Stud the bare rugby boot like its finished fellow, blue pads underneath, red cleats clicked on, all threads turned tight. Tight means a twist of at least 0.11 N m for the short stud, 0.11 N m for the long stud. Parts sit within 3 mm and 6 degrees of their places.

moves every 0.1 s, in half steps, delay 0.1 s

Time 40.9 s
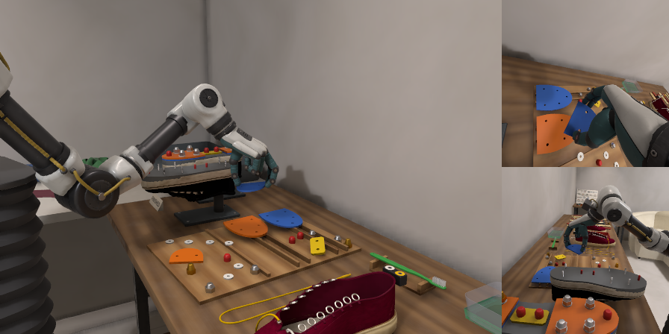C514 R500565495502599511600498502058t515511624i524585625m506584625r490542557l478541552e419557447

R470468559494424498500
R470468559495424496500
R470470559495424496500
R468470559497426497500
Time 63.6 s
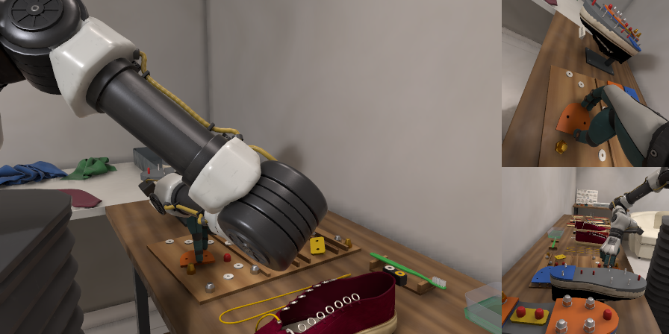C514 R472594460500600500495500600047t515515625i523577625m506577625r490543557l478541551e507536363

R500442534501514496500r499500499l500501500
R505436562505522498500
R509436582506528500500
R512438591506532502500
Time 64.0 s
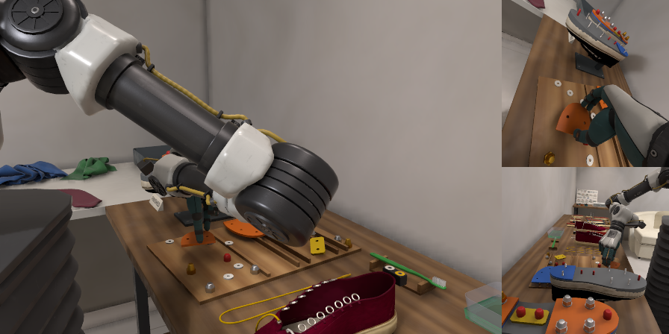C514 R474583468502600502506497600047t515515625i523577625m506577625r489543556l478542551e504543371

R514438597503536503500
R516434597503540503500
R516432597501542504500
R515430599501542504500
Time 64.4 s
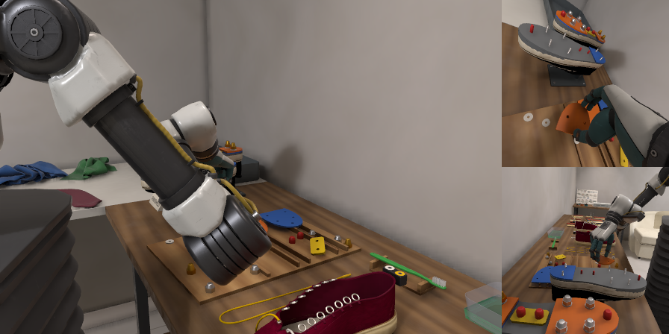C514 R477570487500600504532496595047t515515625i523577625m506577625r489543556l478542551e482561396

R515432599501542504500
R516432602501542503500
R514438601500544500500
R511444604501546498500
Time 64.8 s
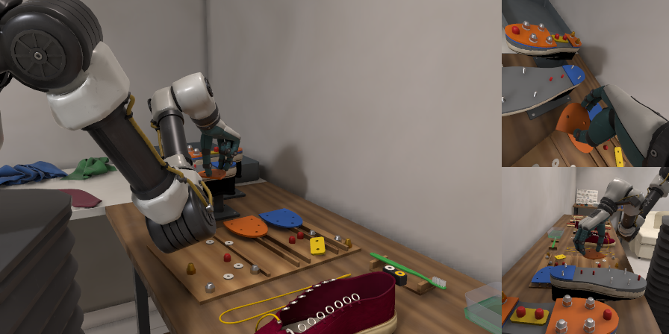C514 R480557508497600504558498582047t515515625i523577625m506577625r489543556l478542551e464557426

R507458603499544497500
R508470596497542497500
R507484586495540496500
R506500572495536496500
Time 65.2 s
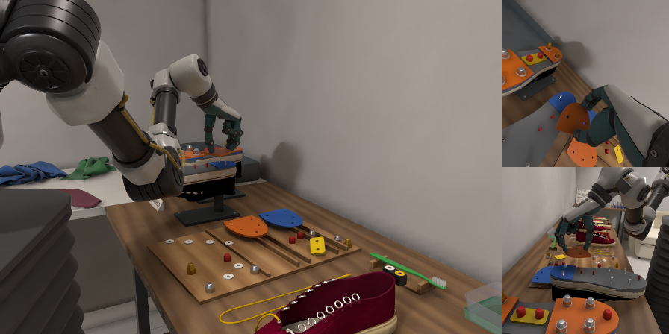C514 R482550528498600502579500561047t515515625i523577625m506577625r489543556l478542551e450541446

R504518553497528497500
R503534527499518497500
R504534508
R503520499
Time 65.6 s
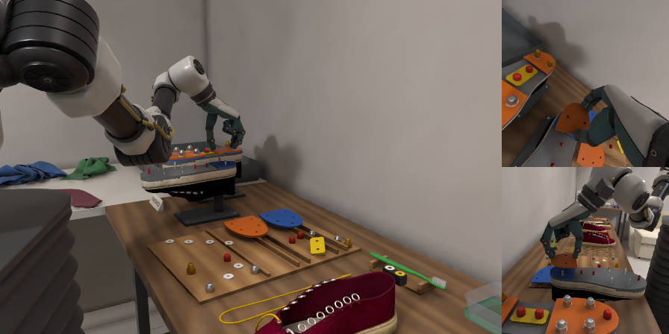C514 R482553538499600499588501547047t515515625i523577625m506577625r489543556l478542551e447534452

hold
hold
R499496497501500498500
hold
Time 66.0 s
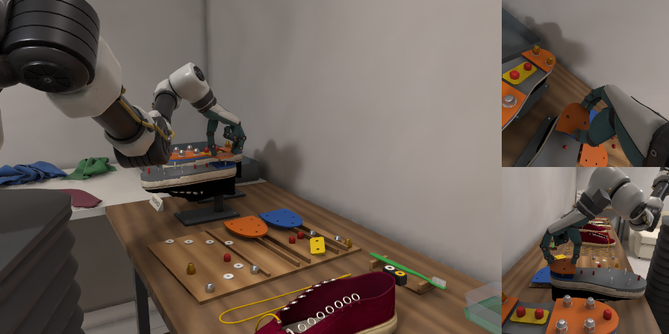C514 R483556538500600500589500546047t515515625i523577625m506577625r489543556l478542551e447534451

R497496497
hold
hold
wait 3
R502500490503520499500
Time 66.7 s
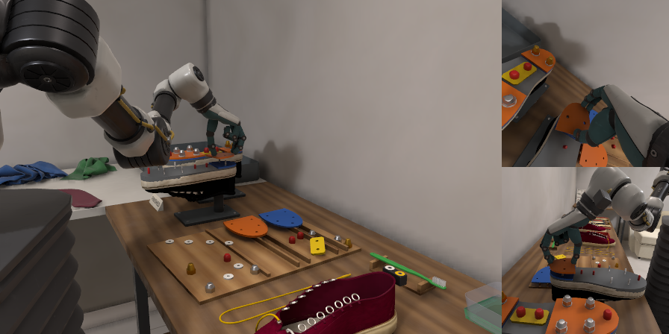C514 R483556538500600500589500546047t515515625i523577625m506577625r489543556l478542551e447535451

R505502485503536499500
R505502487503528499500
R502500494
R499502497500502500500
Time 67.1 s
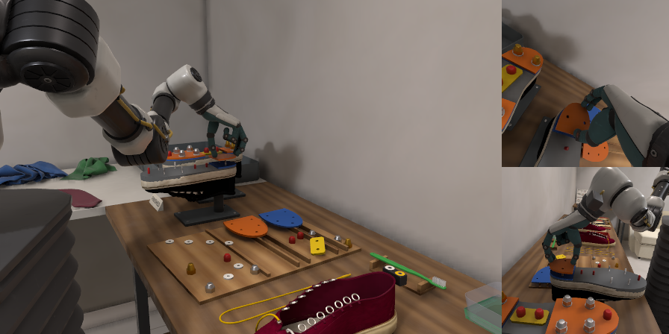C514 R484557536501600501595499531047t515515625i523577625m506577625r489543556l478542551e446534452

R498500499
R496498499
R495498496
R496498494
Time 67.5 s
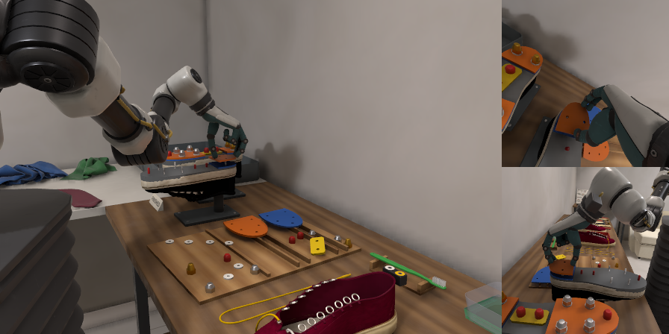C514 R484558536501600501595499530045t514516625i523577625m506576625r489543556l478542551e446534452

hold
R499498497
R501500498
R500500500
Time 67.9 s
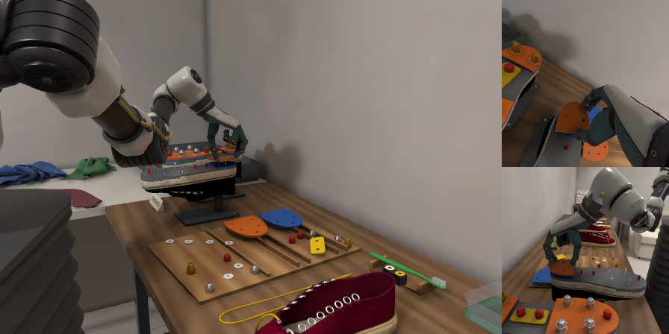C514 R484558536501600501595499530043t513518624i523577625m506575625r489543556l478542551e446534452

R499500502
R497500503
R495502502
hold
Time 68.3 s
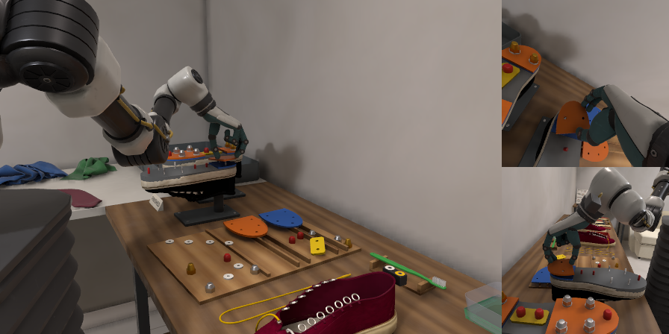C514 R484558536501600501595499530041t511520624i523577625m506573624r489543556l478542551e446534452

R494502500
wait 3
R496500501
R495500502
hold
R493500502
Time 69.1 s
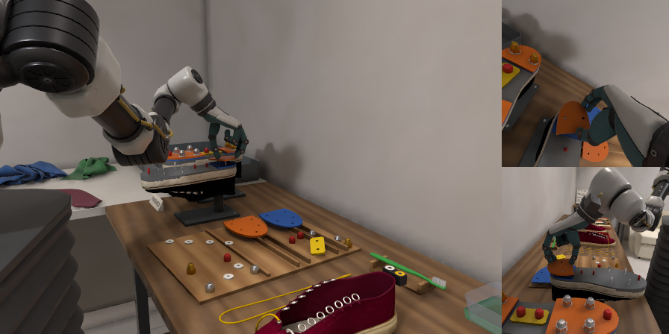C514 R484558536501600501595499530041t511520624i523577625m506573624r489543556l478542551e446534452

R491500501
R489500500
R490500498
R492500497
R494500498
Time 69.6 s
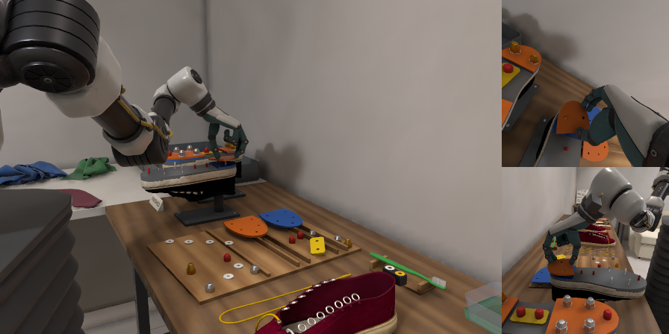C514 R484558536501600501595498530041t511520624i523578626m506574624r489543556l478542551e446534452

R496500499
R498500499
R497500501
R497500503
R495502502
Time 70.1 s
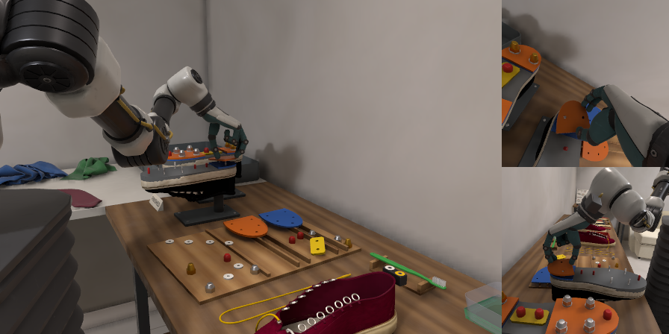C514 R484558536501600501595499530040t512521624i523578626m506573624r489543556l478542551e446534452

hold
R493502502
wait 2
R497502501
R499500504
hold
R494500506
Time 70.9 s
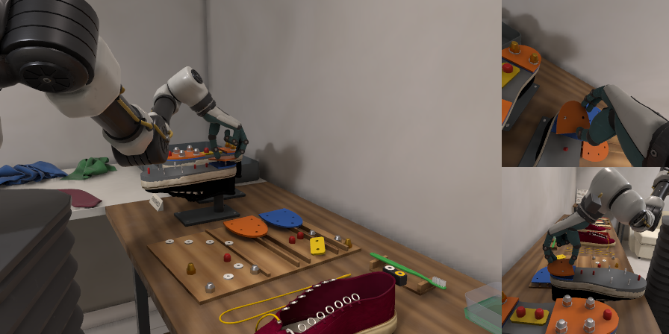C514 R484558536501600501595499530040t511520624i523578626m506573624r489543556l478542551e446534452

R490500503
R489500502
R488500498
R489500496
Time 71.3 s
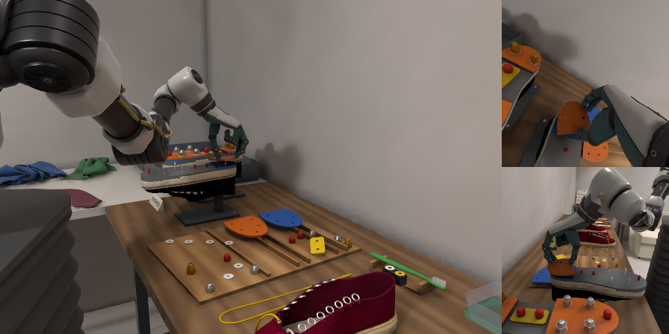C514 R484558536501600501595499530040t510521624i523578626m506574624r489543556l478542551e446534452

R491500495
R495500496
R499500497
R500500500
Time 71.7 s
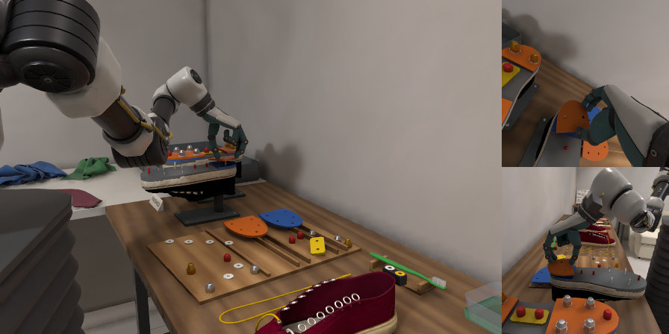C514 R484558535501600501595498530040t512521624i523579626m506574624r489543556l478542551e446535451

R499500502
R499500504
R497502503
R493502502
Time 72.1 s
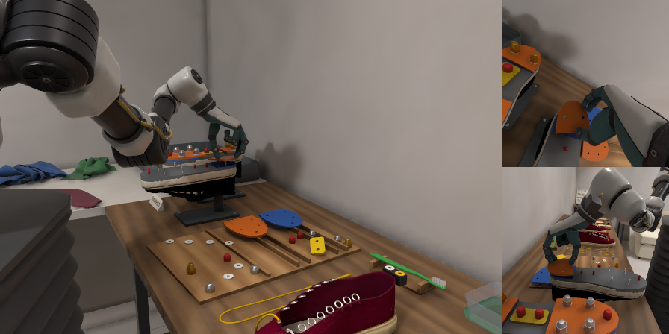C514 R484558536501600501595499530040t512520624i523578626m506573624r489543556l478542551e446534452

hold
hold
R493492502
R494482500
R494482500
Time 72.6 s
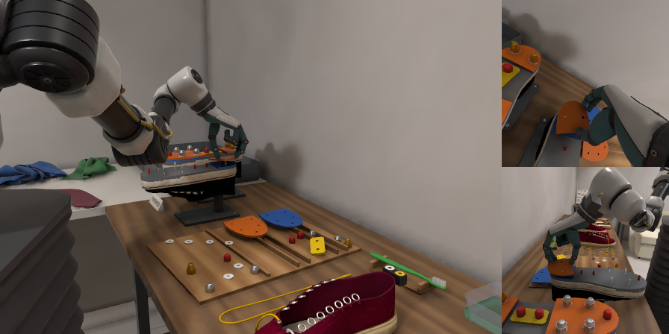C514 R484557536501600501595499530036t512523624i523573625m506574625r489543556l478542551e446534452

R494488500
Rt502513496i500489498m500489498
Ri500489498
Rt498494503i501499501m500500503r501497510l501497509
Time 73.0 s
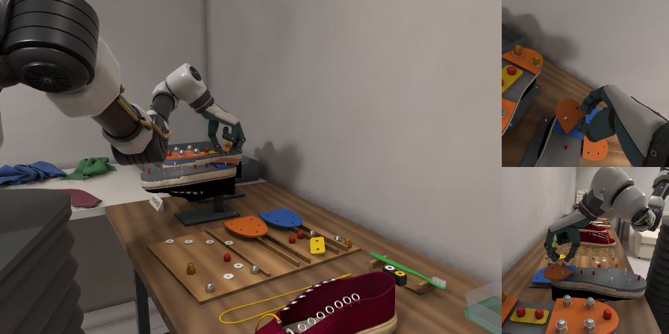C514 R483556536501600501595499530011t517538620i523564624m506563622r489543556l478542551e446533452

Rt498490505i501502503m500502504
R499496497t498492504i501502502m500501503l501498507
Rt500501502i500497501m500496501
Rt500505500i500494500m500495500
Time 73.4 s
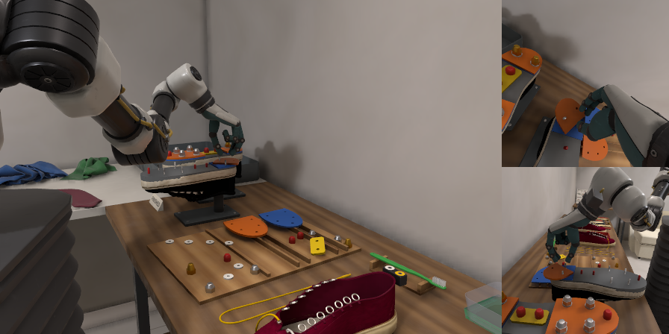C514 R484556536501600501595499530017t515531624i524563626m506562625r490540566l479539559e446533452

Rt500505500m500495500
Rt500506500i500494500m500494500
Ri500494500m500495500
Rt500504500i500494500m500494500
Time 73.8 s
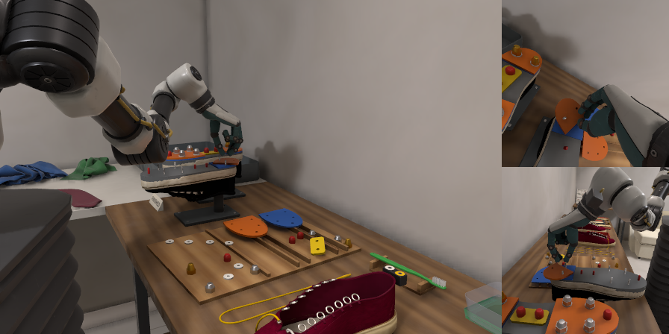C514 R484556536501600501595499530004t515537625i524557626m506556626r490540566l479539559e446533452

Rt500505500i500494500
Rt501509497i499494498m500495498r500501499l500500499
Rt502518493i498490496m499491495r500500497l500500497
Rt502521491i497489495m499490494l501500497
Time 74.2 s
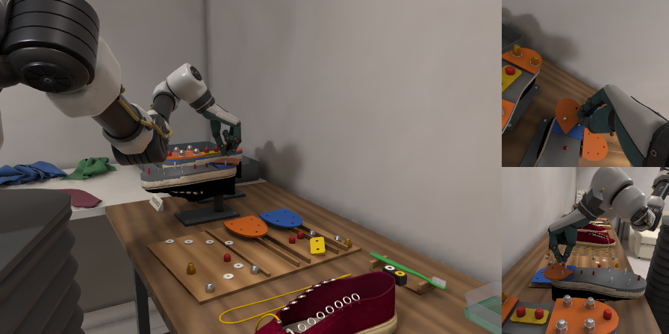C514 R484556536501600501595499530000t515542624i524551626m506551625r490540566l479539559e446533452

Rt501513495i498493497m499494497r500500497l501501497
R497494497t500503499i499498499m500498499r500500497l501501497
R497486497t500502499i500499500m499499500r500500497
R497480497t500502499r500500497l500500498
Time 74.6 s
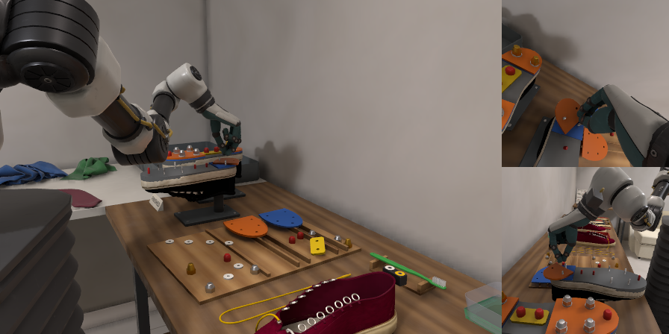C514 R483556536501600501595499530000t515543624i524551625m506550625r491540561l479540555e446533452

R499478497r499501499l500501499
R499480497i499498499r499502499
Ri499498499r500501500l500500501
hold
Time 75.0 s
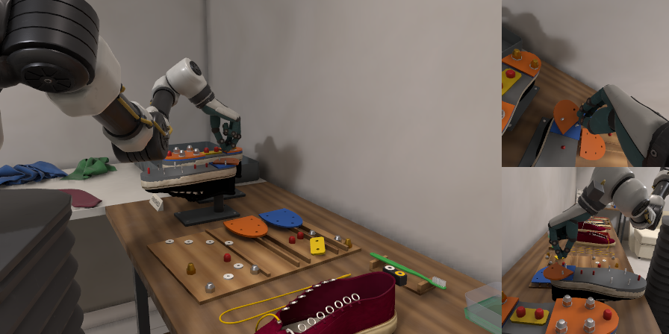C514 R483553536501600501595499530000t515543624i524551625m506550625r490541560l479541554e446532453

Rr500500501
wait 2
Rt500504499i499497499
hold
R497494497
Ri499498499
hold
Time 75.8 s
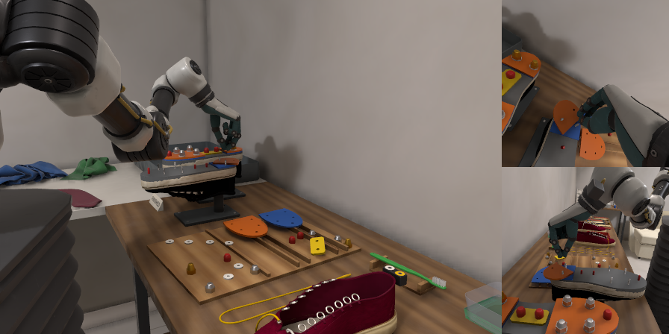C514 R483552536501600501595499530000t515543624i524551625m506550625r490541561l479540555e446532453

hold
B501500500
B505502500
B512505500
B521509500
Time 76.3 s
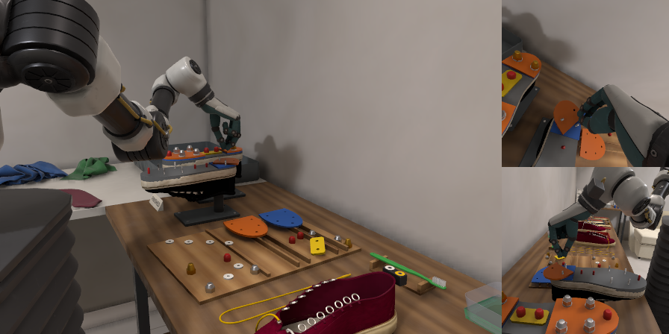C514 R483552537501600501595499530000t515543624i524551625m506550625r490541561l479540555e444532455

B528512500
R494500504 B533514501
B538515501
B542517500
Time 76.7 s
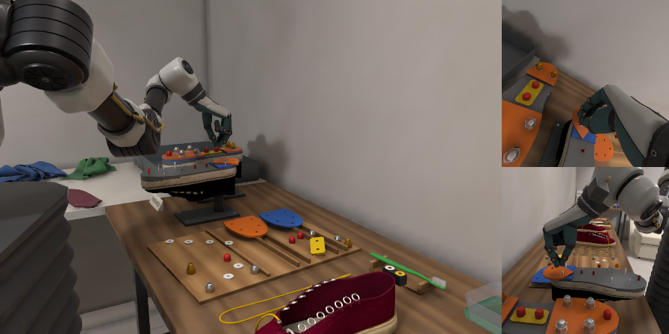C514 R474552551501600501595499531000t515543624i524551625m506550625r490541561l479540555e437532469

B543518500
B544518500
B544518500
B541517500
